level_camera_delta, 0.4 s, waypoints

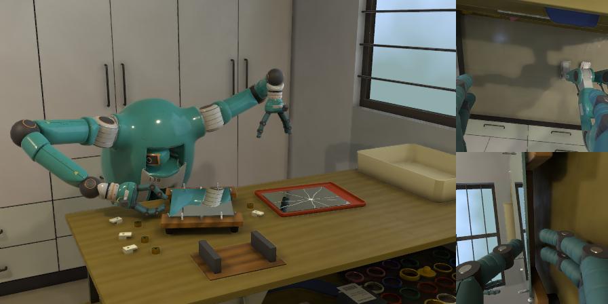R -220 587 1574, 97 24 6, -24 97 -3, 18, tips 0 -18 146, 12 17 147, -12 17 146. L 195 469 2103, 0 100 1, -87 0 -50, 126, tips 0 75 145, 12 -74 147, -12 -74 147. Base. Camera 640, 0 26 97, 100 0 0

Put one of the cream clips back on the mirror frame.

R485433498497500554499t500500500i500501500m500500500 L500500500 B500500500
